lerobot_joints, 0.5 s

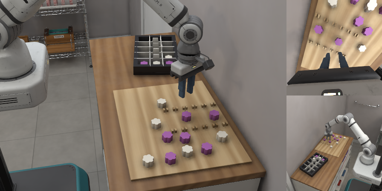R joints 20 46 86 1 47 40, 637 -211 97, 0 1 -100, -88 -48 -1, 28. Torso joints 544. Base. Camera 325 -1080 723, 15 80 -57, 98 -19 -1
{"j1.pos": 20.2, "j2.pos": 46.4, "j3.pos": 86.2, "j4.pos": 0.6, "j5.pos": 47.5, "j6.pos": 40.5, "grip.pos": 25, "t1.pos": 543.9, "forward.pos": 0.0, "left.pos": 0.0, "turn_left.pos": 0.0}

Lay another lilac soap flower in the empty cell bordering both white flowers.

{"j1.pos": 23.3, "j2.pos": 49.2, "j3.pos": 83.9, "j4.pos": -0.4, "j5.pos": 47.1, "j6.pos": 38.6, "grip.pos": 25, "t1.pos": 543.9, "forward.pos": 0.1, "left.pos": 0.0, "turn_left.pos": 0.0}
